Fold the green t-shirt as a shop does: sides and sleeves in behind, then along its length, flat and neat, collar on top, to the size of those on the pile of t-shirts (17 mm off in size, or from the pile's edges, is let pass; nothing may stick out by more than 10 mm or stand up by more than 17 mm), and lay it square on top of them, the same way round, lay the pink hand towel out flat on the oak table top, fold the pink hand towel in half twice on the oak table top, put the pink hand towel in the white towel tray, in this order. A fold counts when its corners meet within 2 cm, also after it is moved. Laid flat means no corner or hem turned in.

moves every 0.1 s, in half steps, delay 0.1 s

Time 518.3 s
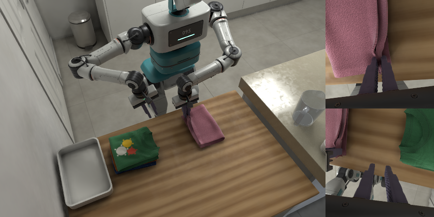C551 R480757445524597506411524462024e397702473 L525784464510599506408511461008e579714504

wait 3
L502498501499500502500
L502492501498500504500
L501488498495500504500
L498484499494500506500
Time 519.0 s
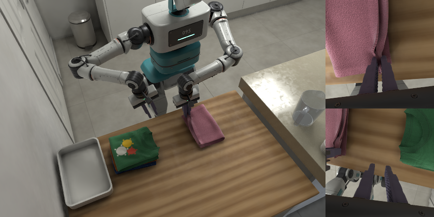C551 R480757445524597506411524462024e397702473 L525783464508600505408510461008e580713504

L498480499495500509500
L498476499495500509500
L499476497495500509500
L497478496495500509500
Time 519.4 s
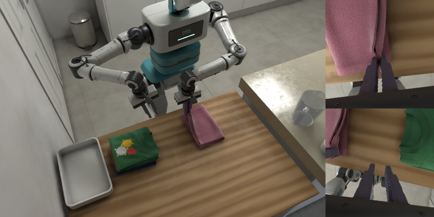C551 R480757445524597506411524462024e397702473 L525779464503600501408503461008e585712505

L492484493497500510500
L489490492497500510500
L487502491497500510500
L489512492495500509500
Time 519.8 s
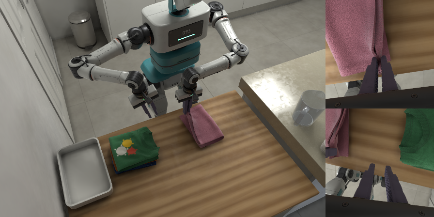C551 R480757445524597506411524462024e397702473 L523776462495600498408495461008e588712506

L492518493496500507500
L496522498
L497522501
L500520500499500502500
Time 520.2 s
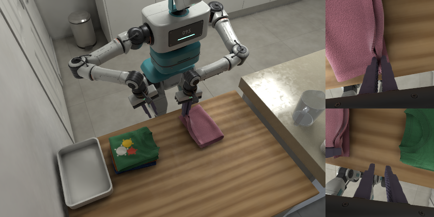C551 R480757445524597506411524462024e397702473 L521780462492600497408492461008e589714506

L500516500
L500512500
hold
hold
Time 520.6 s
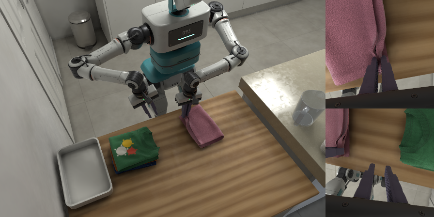C551 R480757445524597506411524462024e397702473 L521783462492600496408491461008e589716507

hold
R507504504502500496500 L500498500499500502500
R515508506503500495497 L501494498497500505500
R525512509505500491500 L503488499498500508500
R532516513505502487500 L502484501497500510500
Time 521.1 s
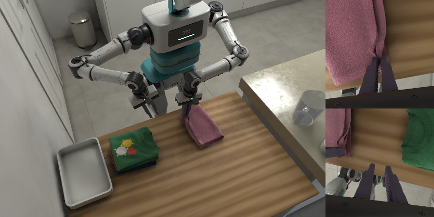C551 R482758446526596507411526462024e397702473 L522782462491599496408490461008e590716507

R537518516506502485500 L503480499496500511500
R541520518506500485493 L500478500493500512500
R542522516504500484500 L503480499495500513500
R538524514504500484496 L504480500495500513500
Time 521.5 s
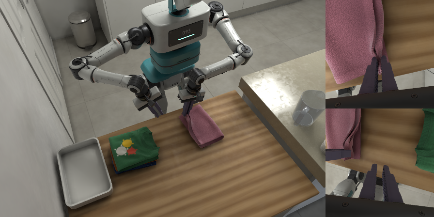C551 R489762449535593511414537464014e397704473 L522778462483598492409481462008e595717510

R536526513506500485500 L504480500495500513500
R534528514506500485500 L504482500496500511500
R532530513506500485500 L506482501496500511500
R532532513506500485497 L506482501496500511500
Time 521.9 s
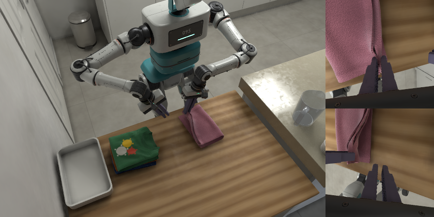C551 R497768452546588515419548466010e398706473 L523774462474596489412472462008e601717513

R532532513506502485500 L509484500497500510500
R530532512503502486495 L509482500495500509500
R528530511503500486500 L506482501495500509500
R526526512504500489500 L506486501497500510500
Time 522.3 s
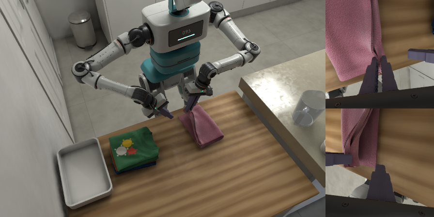C551 R504775455555582518425558469000e399709472 L525770462468594486414465463008e606718516

R520520509505500491500 L504488500498500508500
R513514505501500494500 L504492500497500505500
R505508503500500496500 L500496500
R502502501
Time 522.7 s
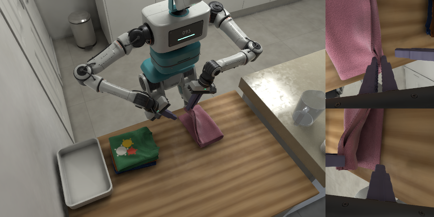C551 R509779457561577520429564470000e400713472 L526767462463592484416460464008e609719519

hold
hold
hold
R504502502
R510504503
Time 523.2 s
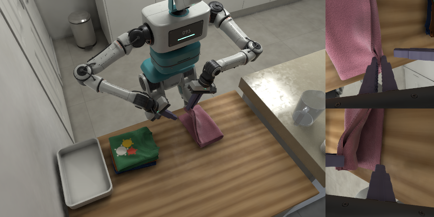C551 R509780457561576520430564470000e400713472 L526767462463591484416460464008e609719519

R513508505
R518510505
R519510506
R521510507
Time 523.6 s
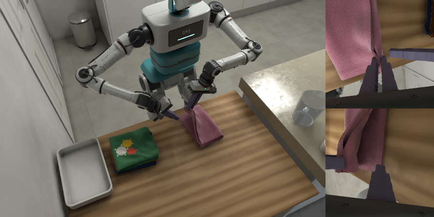C551 R512781458561576520430564470000e401715471 L526767462463591484416460464008e609719519

R521512507
R521512507
R519514506
R515514506
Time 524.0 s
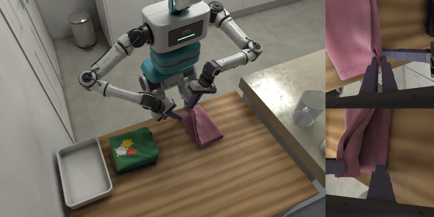C551 R517784460561576520430564470000e405720469 L526767462463591484416460464008e609719519

R510512503
R504510500
R502506501 L497500501
L494502499500500500500
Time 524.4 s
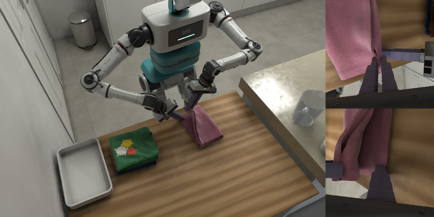C551 R519786460561576520430565470000e406722468 L526767462463591484416460464008e609719519

L490502497501500498500
L489502494502500496500
L487502495502500496500
L487504495502500496500
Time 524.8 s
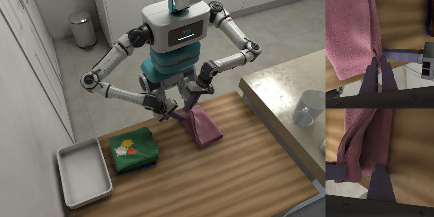C551 R519786460562576520430565470000e406722468 L523768461465593485415462464008e606718516

L489502496
L493502496501500498500
L496500498
hold
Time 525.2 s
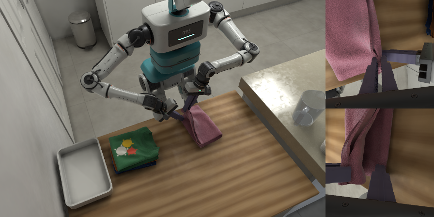C551 R519786460562576520430565470000e406722468 L522768461467593486414464463008e604717514

R496500500
R490494497
R481486492501500503500 L498502499
R474480488 L498506499501500498500
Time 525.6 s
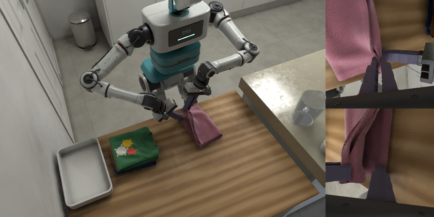C551 R517785460561576520429564470000e406721469 L522768461467593486414464463008e604717514

R470478488497500505500 L496510498500500496500
R466480488496500507500 L494512499501500494500
R464478487496500507500 L492514498503500495500
R464480487498500508500 L492516498504500493500
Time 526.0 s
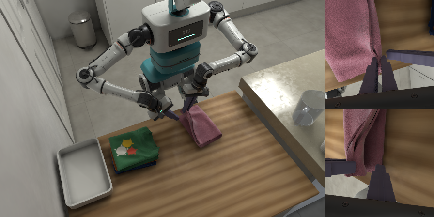C551 R511780457558579519427561469000e402716470 L521770460470595487413468463008e602717513

R464480487498500508500 L494516499502500492500
R464480487496500507500 L494516499502500492500
R464478487496500507500 L496518498504500493500
R466478488498500508500 L496518500504500493500
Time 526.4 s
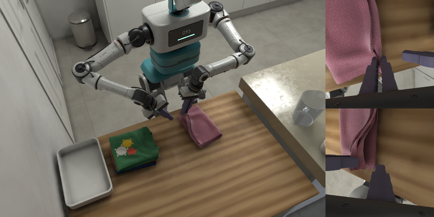C551 R502775454553583516423555468000e398708473 L519775460476597490411474462008e596717510

R466478488498500508500 L496520500502500492500
R466478488497500505500 L496520500502500492500
R472482489497500505500 L498522499502500492500
R480486491 L497522501503500490500
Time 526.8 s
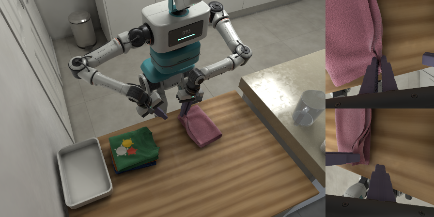C551 R494771451549586514421551467000e395703476 L518779460481598492410479462008e592717509

R487492495 L500520500504500493500
L498516499503500495500
L500510500
hold
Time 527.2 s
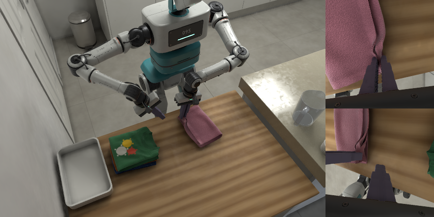C551 R493769451549586514420550467000e394702477 L518782460485599494409484462008e590718508

hold
L502496501
L504492502501500498500
L506484501
L506478501501500498500
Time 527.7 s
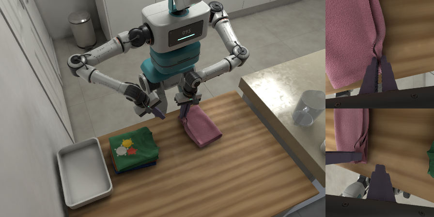C551 R493770451549586514420550467000e394702477 L518782460486599494409484461008e590717508

L508474502502500496500
L511474501
L511474501
L514474503
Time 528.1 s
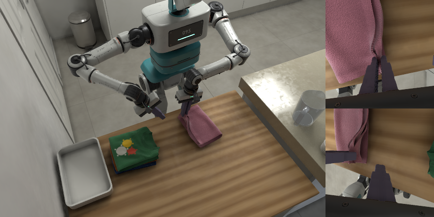C551 R493770451549586514420550467000e394702477 L520776460487599494409486461008e590714507

L514476503
L513476505
L515478506
L519480506499500502500
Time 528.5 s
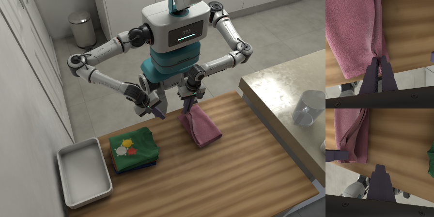C551 R493770451549586514420550467000e394702477 L523771461487599494409486461008e593712508

L519484506
L518486505499500502500
L511490504501500503500
L510492503
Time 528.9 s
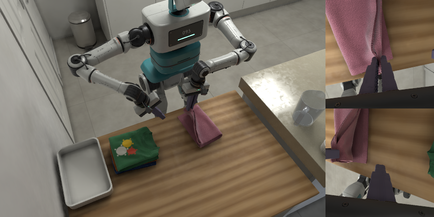C551 R493770451549586514420550467000e394702477 L527767462485599493409484462008e598710510

hold
hold
hold
hold
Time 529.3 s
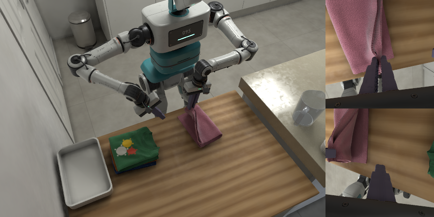C551 R493770451549586514420550467000e394702477 L528766463484599494409483461008e599710510

L504498500499500497500
L509494500501500494500
L513490500504500489500
L516486500506500485500
L519484499507500483500
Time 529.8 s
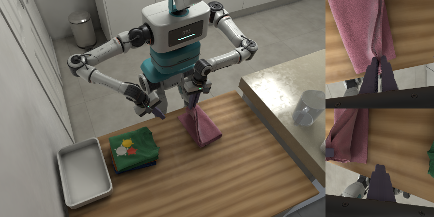C551 R493770451549586514420550467000e394702477 L530765463488599495409487461008e598708509

L521484500507500483500
L521484503507500483500
L522482501508500481500
L524484502508500481500
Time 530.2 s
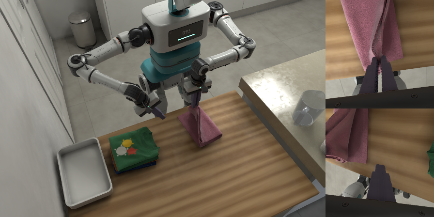C551 R493770451549586514420550467000e394702477 L534761463500600500408500461008e594703507

L527486501508500481500
Re498500499 L527488501507500483500e485470494
L522488501506500485500e488466498
Re501504498 L517492502507500488500e489472496
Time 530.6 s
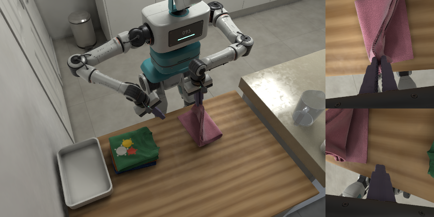C551 R493770451549586514420550467000e394702477 L540758463513599505409514461008e590698505

L513492500505500491500e489482496
Le497486501
hold
hold
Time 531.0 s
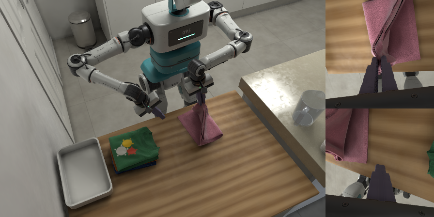C551 R493770451549586514420550467000e394703477 L542757463519598508410520462008e588693505

hold
hold
hold
L500502500
hold
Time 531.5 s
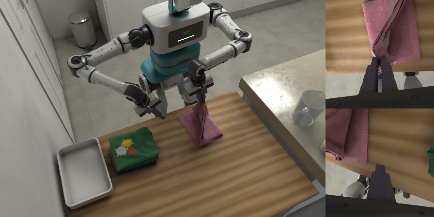C551 R493770451549586514420550467000e394703477 L542757463519598508410520462008e588693505

hold
hold
L504500502502500496500
L509502505503500495500e497484501
L512502507502500492500e499480502
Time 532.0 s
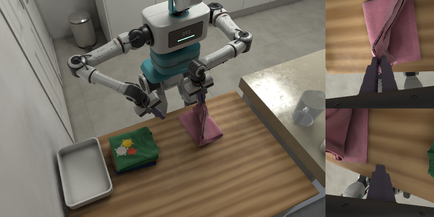C551 R493770451549586514420550467000e394703477 L543757463520598508410521462008e588693505

L519502508503500490500e499482502
L520506509505500491500e497486501
L519508508506500489500e495486502
L516510509504500489500e491488500
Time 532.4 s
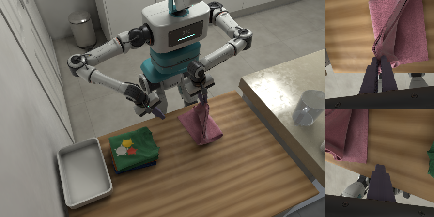C551 R493770451549586514420550467000e394702477 L547758465526596511412528463008e587689505

L511510508503500490500e491488500
L508510507503500495500
L505508503502500496500
L502506501502500496500
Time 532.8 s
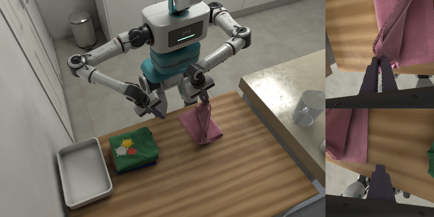C551 R493770451549586514420550467000e394702477 L549760466530594513413533463008e586687505

hold
hold
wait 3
L502498501
hold
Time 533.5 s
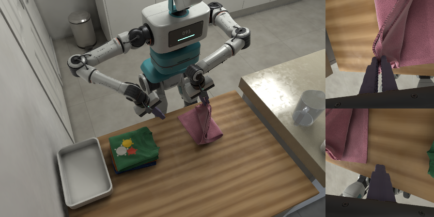C551 R493770451549586514420550467000e394702477 L549761466532594514413534464008e586688504

hold
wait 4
L496504503
L495508504
L490512506
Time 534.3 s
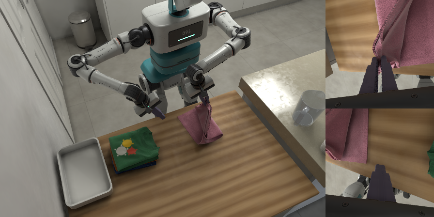C551 R493770451549586514420550467000e394702477 L549761467531594514413534463008e586688504

L484512505500500500500
L478510502498500504500
L474506497497500505500
L472504494497500505500
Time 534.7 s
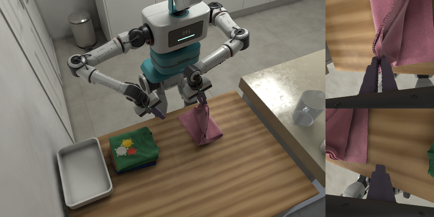C551 R493770451549586514420550467000e394702477 L546763467530594513413533463008e584689504

L470504493496500507500
L469506494497500510500
L469508494497500510500
L470512493496500511500
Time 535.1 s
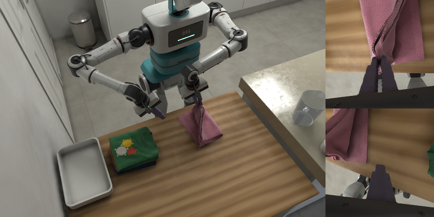C551 R493770451549586514420550467000e394702477 L539764466525596510411527463008e583690503

L471514491494500511500
L473514492493500512500
L473514492495500513500
L475516491495500513500
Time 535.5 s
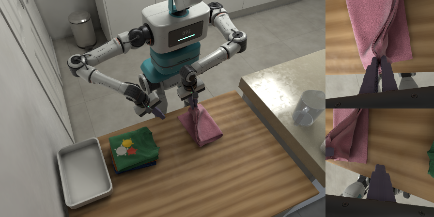C551 R493770451549586514420550467000e394702477 L533767465517598507409518462008e582693503

L474518493495500513500
L476520494495500513500
L477520492493500512500
L477522492493500512500
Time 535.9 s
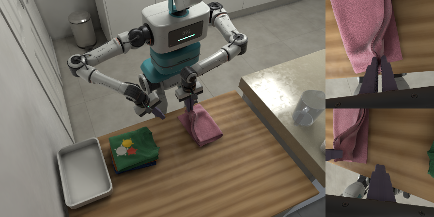C551 R493770451549586514420550467000e394702477 L527771463508600504408509461008e584696503

L478524495495500513500
L481524494495500513500
L483524493494500511500
L484524496495500509500
